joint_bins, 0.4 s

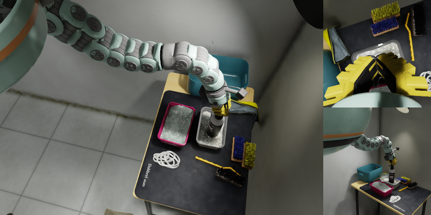R joints 36 16 1 13 -6 -25 -163, 648 -346 212, 26 -36 -90, -81 -59 0, 0. Torso joints 722. Camera 233 -623 965, 27 45 -85, 86 -51 0

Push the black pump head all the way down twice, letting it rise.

128 128 128 128 128 128 128 0 128
